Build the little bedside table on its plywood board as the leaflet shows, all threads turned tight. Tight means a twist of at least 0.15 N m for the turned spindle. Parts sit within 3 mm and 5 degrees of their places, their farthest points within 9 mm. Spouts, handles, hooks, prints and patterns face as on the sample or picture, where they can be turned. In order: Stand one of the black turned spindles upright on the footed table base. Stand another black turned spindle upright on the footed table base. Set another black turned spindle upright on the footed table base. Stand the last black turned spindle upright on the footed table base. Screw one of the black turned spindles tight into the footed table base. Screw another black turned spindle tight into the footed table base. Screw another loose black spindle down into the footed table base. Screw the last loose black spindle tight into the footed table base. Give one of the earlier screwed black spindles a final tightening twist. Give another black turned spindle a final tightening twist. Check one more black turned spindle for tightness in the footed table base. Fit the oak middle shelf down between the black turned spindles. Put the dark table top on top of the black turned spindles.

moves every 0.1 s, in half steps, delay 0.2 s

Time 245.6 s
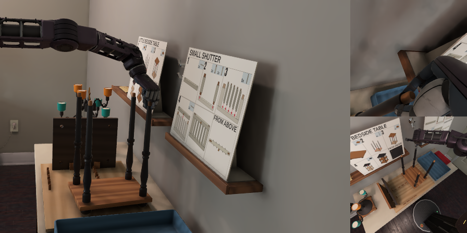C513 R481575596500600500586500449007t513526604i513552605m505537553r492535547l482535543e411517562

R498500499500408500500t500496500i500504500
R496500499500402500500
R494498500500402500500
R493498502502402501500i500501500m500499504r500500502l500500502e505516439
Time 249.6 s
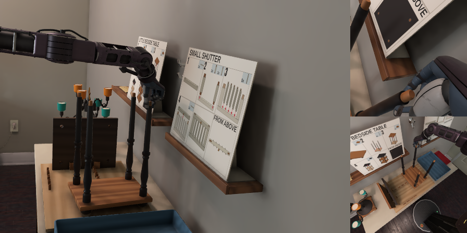C513 R482575596500600500548500588009t513524605i513556605m505537562r491534555l482533550e415525542

R496498501t501505498i501493498r500500499l501500499
R497498503500504500500t501510496i502487496m500500497r500500497l501500498
R497498503498530499500t501512496i502486496
R496498501498564499500l501500498e504464457
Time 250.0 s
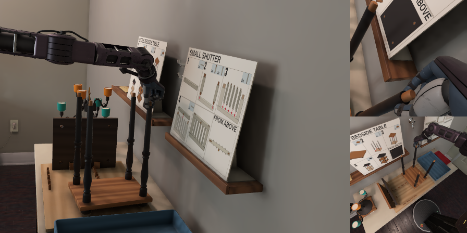C513 R482575595500600500545500589007t513527604i513555606m505537562r491534555l482533550e415526542

R494498500500586500500t501512496m500500497r500500498l501500498
R496498501502594499500r500500498
R498498501502596501500t502512496m500500497r500500498l500500498
R498498501500596500500
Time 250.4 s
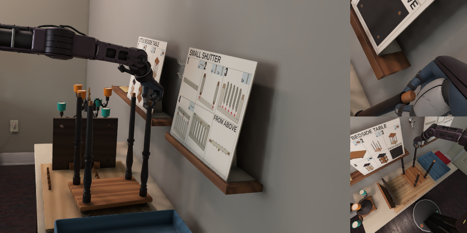C513 R482575596500600499572501569005t512527604i513553605m505537559r491534553l483533548e415520537

R498498501500596500500m500500498r500500498l500500498e495476561
R498498501501596498500
R499498502501596498500m500500498r500501498l500501498
R499498502500592500500
